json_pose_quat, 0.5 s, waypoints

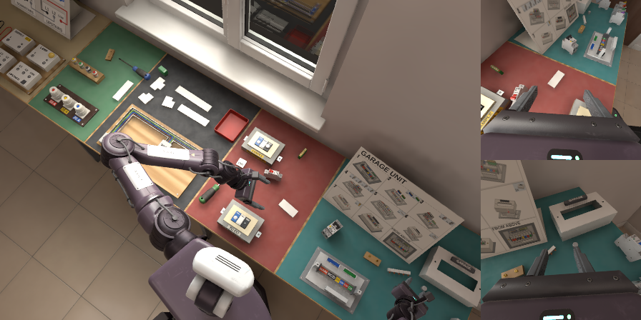R 598 -418 114, 74 -5 -67, -7 -100 0, 50. L 416 183 171, 41 -57 -71, -82 -58 0, 92. Base. Camera 72 -61 1508, 26 28 -92, 75 -67 1
{"right": {"position": [0.598, -0.418, 0.114], "rotation": [0.015, 0.912, -0.033, 0.408], "gripper": 0.050}, "left": {"position": [0.416, 0.183, 0.171], "rotation": [0.173, 0.821, -0.426, 0.338], "gripper": 0.092}, "base": [0.000, 0.000, 0.000]}

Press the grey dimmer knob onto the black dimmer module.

{"right": {"position": [0.628, -0.461, 0.102], "rotation": [0.055, 0.902, -0.120, 0.411]}, "left": {"position": [0.416, 0.182, 0.171], "rotation": [0.174, 0.821, -0.427, 0.338]}}
